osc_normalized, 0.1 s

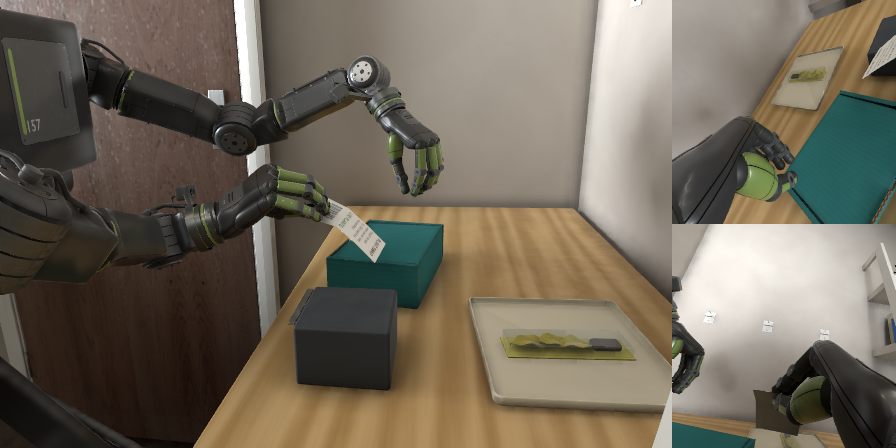R 508 -83 175, 90 32 -31, 40 -28 87, 0, tips 15 38 124, 21 48 125, 4 51 125, -13 52 121, -28 49 109. L 663 116 149, 2 -2 -100, -71 70 -3, 8, tips 15 -35 125, 21 -58 126, 4 -58 125, -13 -59 121, -28 -61 109. Base. Camera 551 -797 347, -3 96 -28, 100 2 -3

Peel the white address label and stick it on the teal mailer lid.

[0.070, 0.121, -0.008, 0.065, 0.025, -0.030, 1.00, 0.000, 0.000, 0.000, 0.000, 0.000, 0.000, 0.000, 0.000, 0.000, 0.000, 0.000, 0.000, 0.000, 0.000, 0.000, 0.000, 0.000, 0.000, 0.000, 0.000, 0.000, 0.84, 0.000, 0.000, 0.000, 0.000, 0.000, 0.000, 0.000, 0.000, 0.000, 0.000, 0.000, 0.000, 0.000, 0.000, 0.000, 0.000, 0.000, 0.000]
